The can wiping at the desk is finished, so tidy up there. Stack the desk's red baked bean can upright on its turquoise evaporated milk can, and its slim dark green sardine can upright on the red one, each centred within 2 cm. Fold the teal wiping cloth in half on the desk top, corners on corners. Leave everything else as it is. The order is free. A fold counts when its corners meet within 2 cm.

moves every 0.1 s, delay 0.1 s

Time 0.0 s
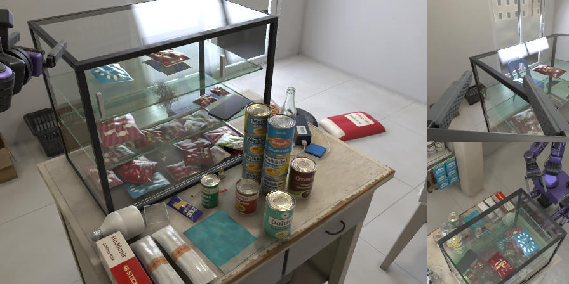C535 R409565442492507599598521507080e357541315

hold
R505496496500501499500
R513490490499502498500
R522483482498503497500
R529479476498504496500
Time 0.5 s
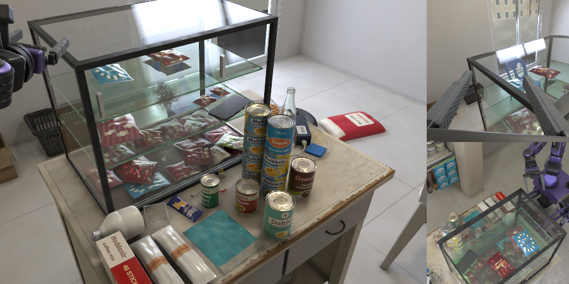C535 R414560438495508600598518504080e356541314

R536482472496506495500
R541489470494507495500
R543502471492508497500e503499503
R543517473490508498500e509499502
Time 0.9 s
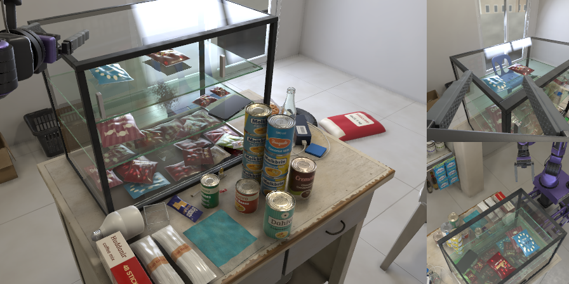C535 R431556425505517598599512493080e355541314

R541529477489508499500e510498505
R537538481489508501500e511498506
R532544484489508502500e513499504
R529546486490508502495e515499504
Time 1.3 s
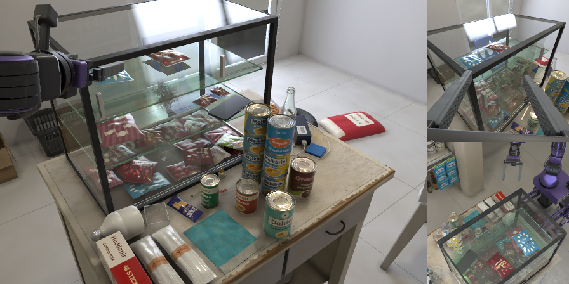C535 R448572416516533593597510479080e360540316

R528548488490507502500e515498509
R526549489491507502495e516497512
R525550490491508502500e515496519
R525550491492508502495e513495535
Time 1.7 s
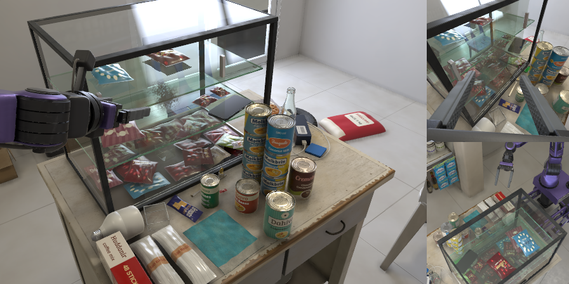C535 R460593411525545586594510468070e367539322

R521542493493506502500e509495545
R514526495496504501500e505497536
R510516496498503500500
R509516497498503500500
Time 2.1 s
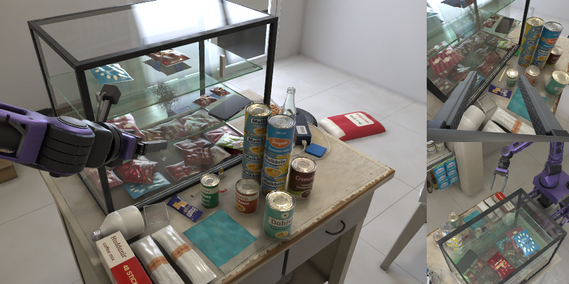C535 R466607409529551581592509461065e371538335

R509517497497503501500
R509517496497503501495
R514526495497504501500
R521539493496506501495
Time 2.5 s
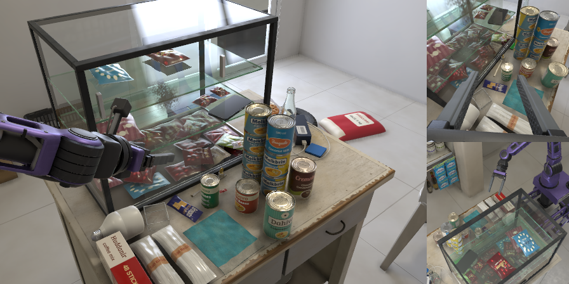C535 R471616408533555577589508456060e380541325

R525546492495507501500
R526547493495507500493
R528547492496508499500
R529546491496509499492
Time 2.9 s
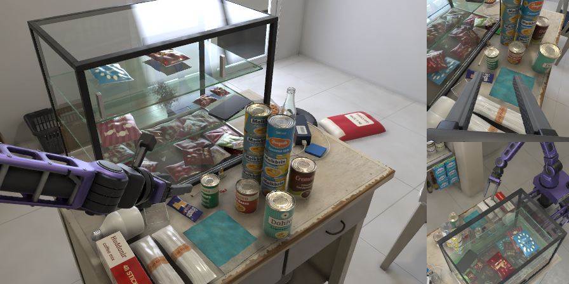C535 R483637405540560569584506447048e400550315

R530544490497509499500
R532543490497509499491
R534542490497509499500
R534541491498510498500
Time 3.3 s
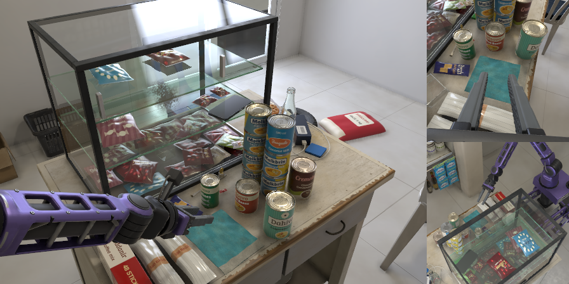C535 R497656401549562561577502436031e418567307

R532537490498510499500
R529532490498509500500
R523525494499507500500
R517518495499505500500
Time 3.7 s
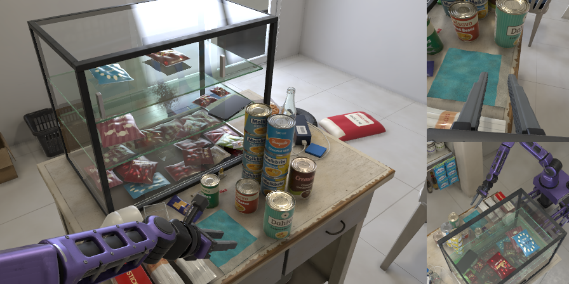C535 R510672397557564552567500426031e429584303

R508508498499503500500
R503503499
R501500499
hold
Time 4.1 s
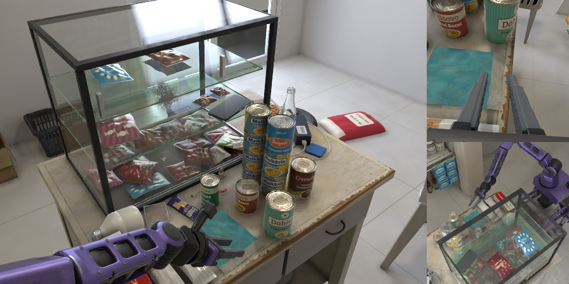C535 R512674396558564550566500425031e431586304

hold
hold
R507505504500501500500
R513511509
R514516510500501500500
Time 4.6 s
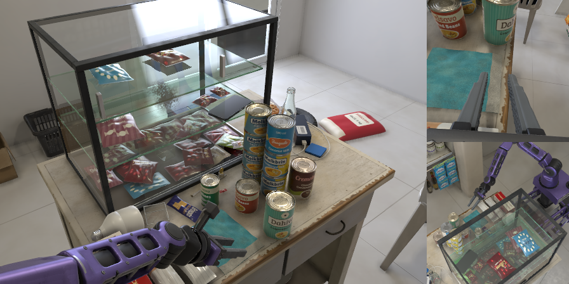C535 R515676398558564550565500424031e433589306

R512517508501501500500
R508516505
R504513502500501500500
R501507501
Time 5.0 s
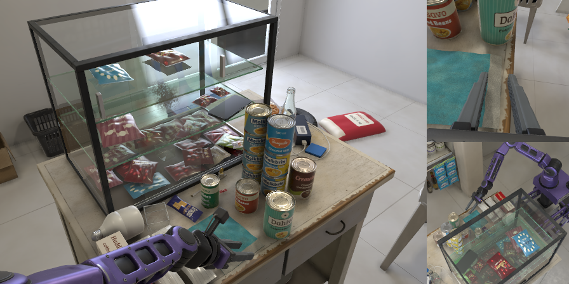C535 R518683400559564549564500423031e438596307

hold
hold
hold
R500502500
R500503500
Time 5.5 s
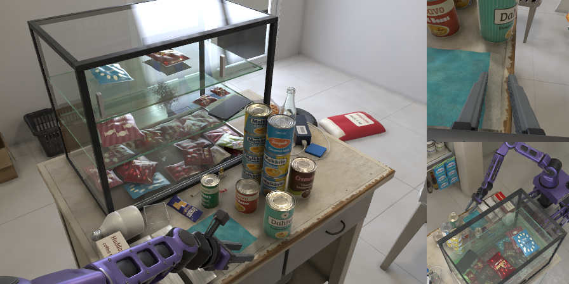C535 R518683401559564549564500423031e438598307

R500503500
R500503500
R500504500
R500504500
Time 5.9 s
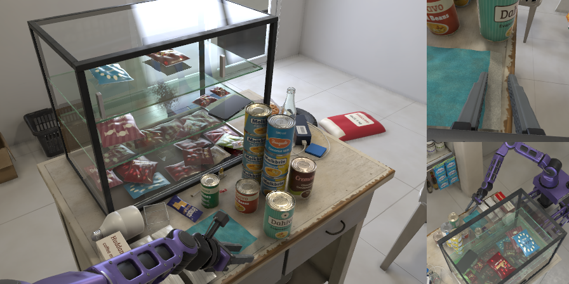C535 R518685401559564549564500423031e438599307

R500503500
R500503500
hold
hold
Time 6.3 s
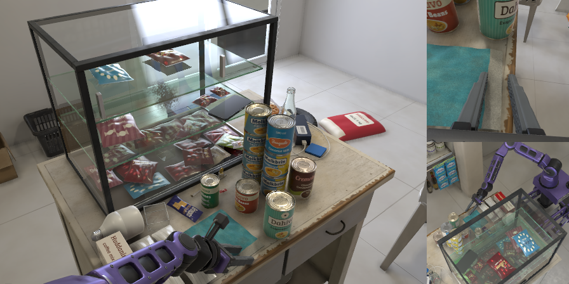C535 R518686401559564549564500423031e439601306

hold
R500502500
R500503500
hold
hold
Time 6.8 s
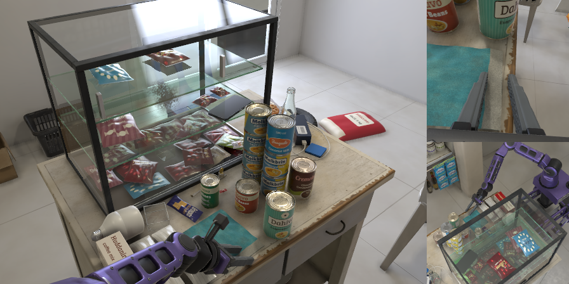C535 R518686401559564550564500423031e439601306

R500504500
hold
hold
R499504500499500500492
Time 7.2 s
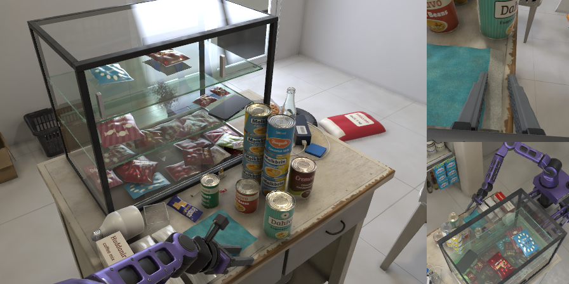C535 R518686401559564550564501423031e439601306

R498504501
R499504502499500501491
R498504502
R498504502499500500492
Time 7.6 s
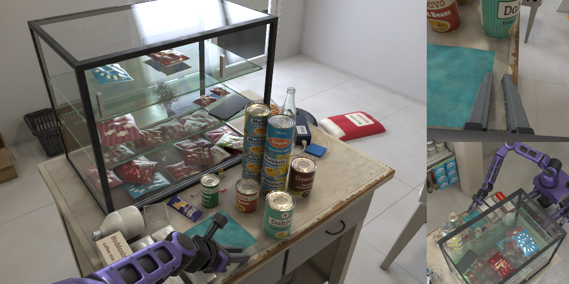C535 R517686402559564550564501423016e439601306

R497504503
R498504502499501501495
R497504503
R497504503
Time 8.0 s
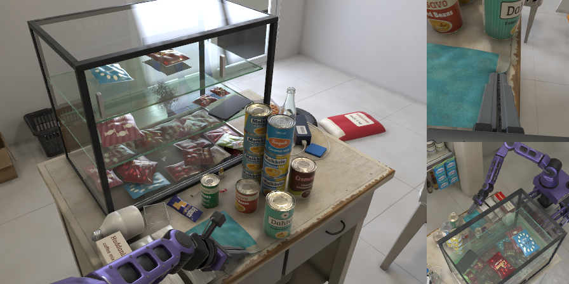C535 R517686403559564549564500423002e439602306

hold
hold
hold
R497494504496499498500
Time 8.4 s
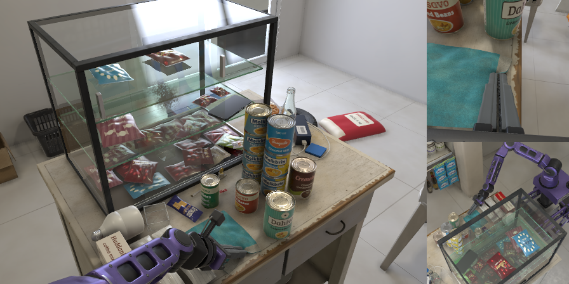C535 R516686403559564549564500423002e439602306

R493487508493499495500
R490481512490500492500
R488480514489500491500
R486482518489500491500
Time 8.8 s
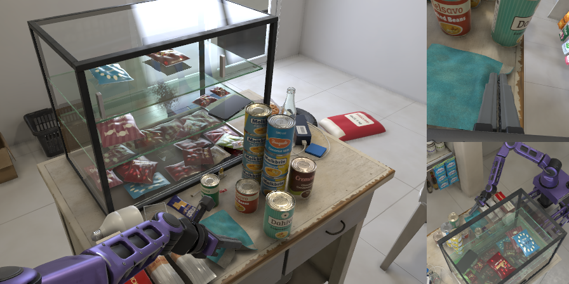C535 R512679408566563541564483425002e439595312

R485486519490500492500
R483489521493500494500
R482492522495500496500e502491523
R481498522497500497500e503495523
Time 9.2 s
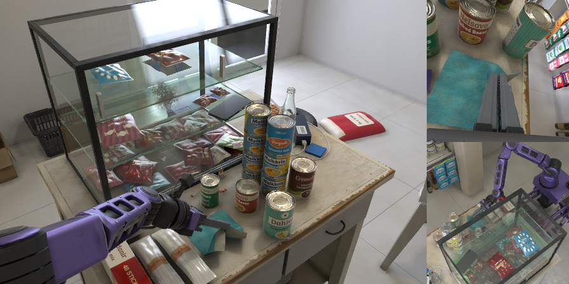C535 R505674417572561534561468428002e440590322

R481503522498500498500
R484507520
R487509517
R492506509
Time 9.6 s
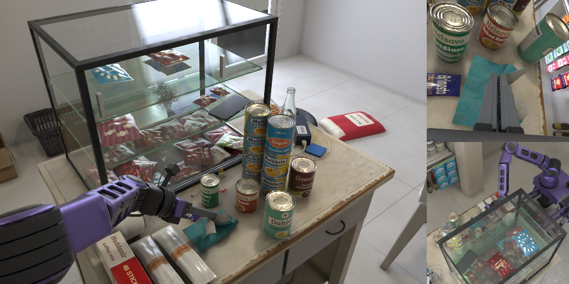C535 R497677426573560533561466428002e442592330

hold
hold
hold
hold
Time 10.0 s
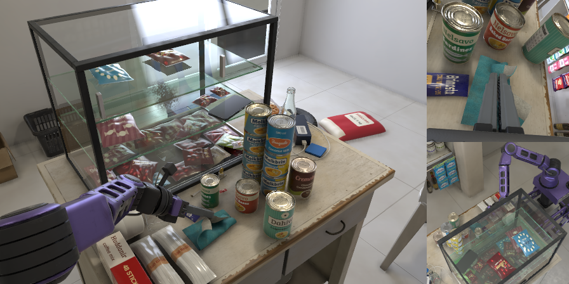C535 R497677426573560533561466428002e442592331

hold
R498504506500503501500
R496508512501505501500
R495510513501505501500
R496509510
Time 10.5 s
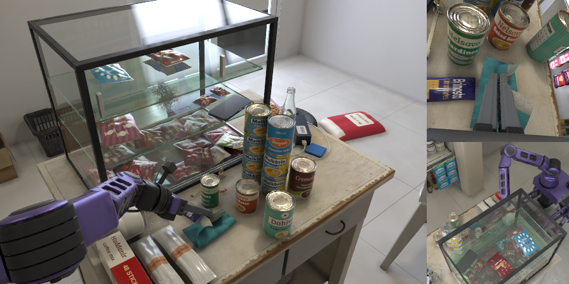C535 R495680430573561530557468425002e444595336

R498506506
R499502502500500500514
R499499501
R498497502500500500520
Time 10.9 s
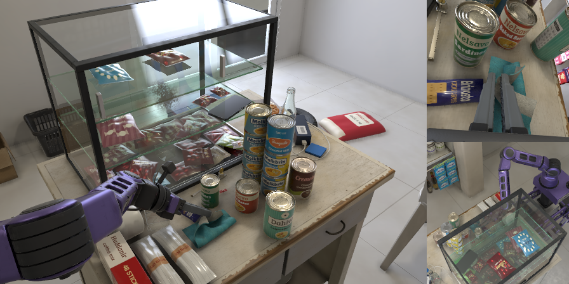C535 R495681431573561529557468424016e444596338

R498495503
R497495503
R498497502
hold
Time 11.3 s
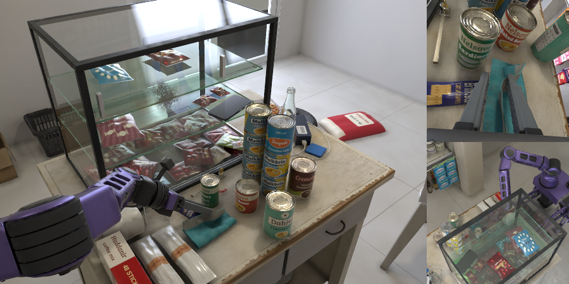C535 R494679432573561529557468424027e444595338

hold
hold
R499493501501500500500
R498485503501500499500
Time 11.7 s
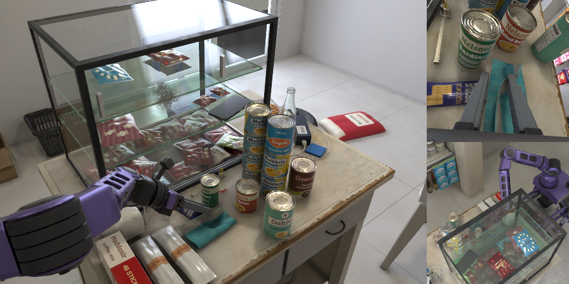C535 R494678433573561530557468424027e444595338

R499478502e493483498
R502474501501498501500e491480493
R510470498504494502500e490482480
R518469495506491503500
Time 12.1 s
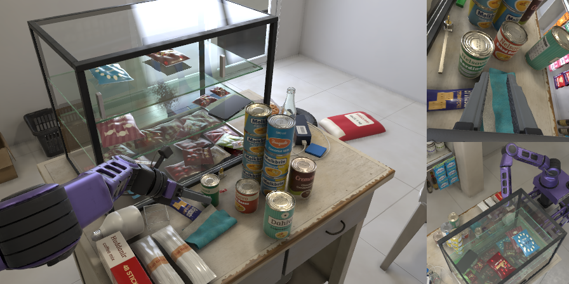C535 R495667433572561534560471425027e440587334

R523473494507489504500
R525478496508488504511
R525486500509487504500
R524493504509487504532
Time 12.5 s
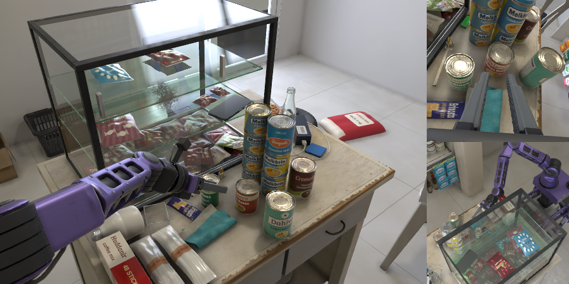C535 R506657432560560553574483435038e437585323

R522502508508488504500
R518509512507488504521e500490525
R518511514507490503500e494477548
R518506513507492502500e494481551
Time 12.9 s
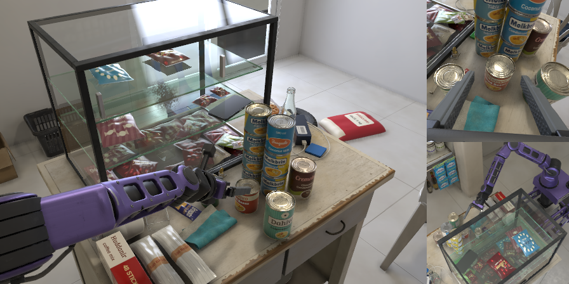C535 R514660436547556569585495447073e437581333

R513505510505493502506
R509506506503495502500
R506505504502497502500
R502503502
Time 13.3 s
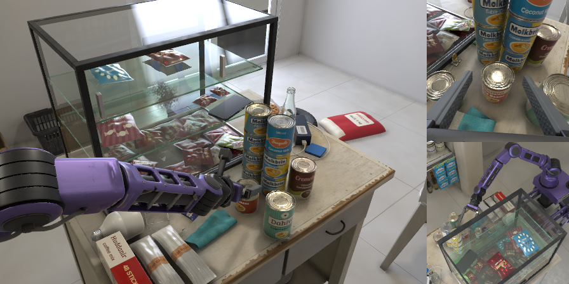C535 R519662440539553575589500454079e437581344

hold
hold
hold
R502509503e507513494
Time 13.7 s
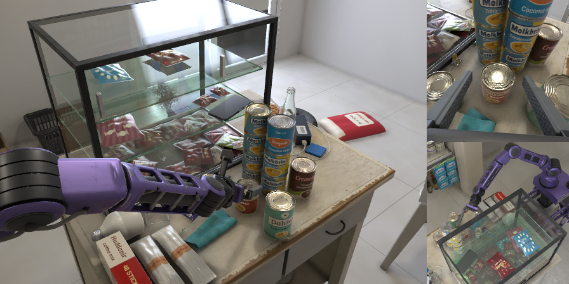C535 R519662440539553575589500454079e437581345

R504519507e513524492
R506525511e515529496
R507525513500500499500e514531500
R508523513e511528505
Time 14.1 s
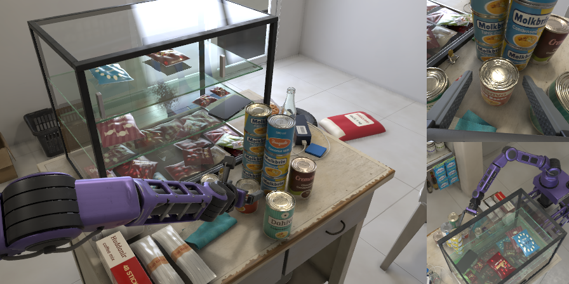C535 R521672444539553575589500454079e443593343

R507517514
R506512513
R505510510
R503505505
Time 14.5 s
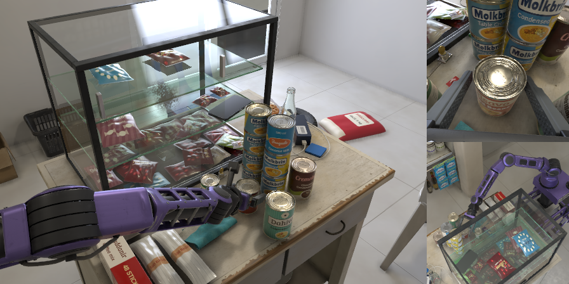C535 R524679449539553575589500454079e445600348

hold
hold
R500500500500500500460
R500500500500500500460
R500500500500500500460
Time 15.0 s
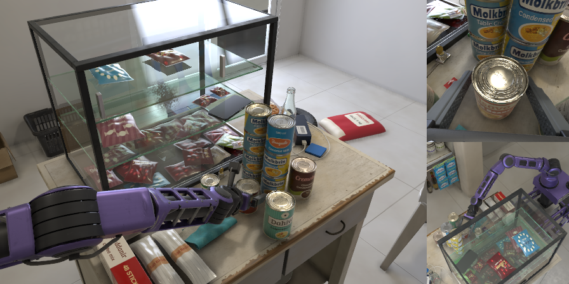C535 R524679450539553575589500454073e445600349

R500500500500500500460
R500500500500500500490
R500500500500500500490
R500500500500500500490
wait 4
R500488500
R499474499e495483497
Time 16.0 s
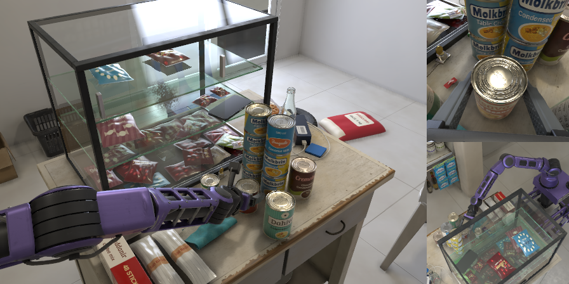C535 R524679450539553575589500454066e445599349

R497460495e491474491
R495454488e488468486
R491451482e484464482
R490453476e482464479
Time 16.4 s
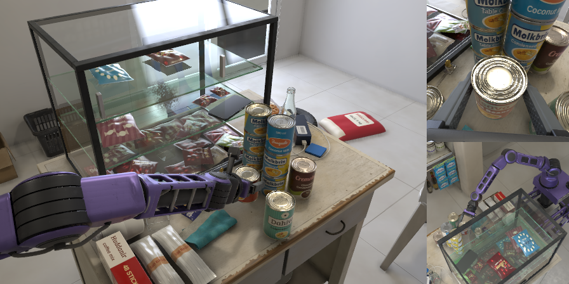C535 R523661446539553575589499454066e440586343

R497456472e483471479
R508461471e488482482
R526476474e501502491
R541491479e514522498
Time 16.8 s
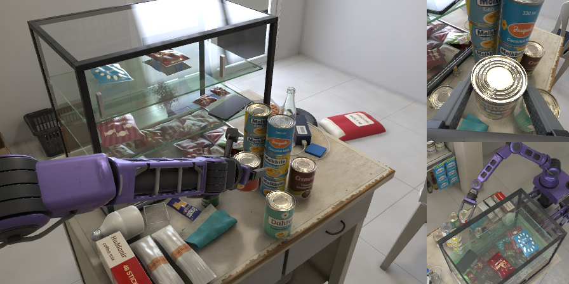C535 R524643434539553575589499454066e435578336

R545504484e521535502
R539508488501500500500e519537504
R524512493e514529502
R510514497e508518499
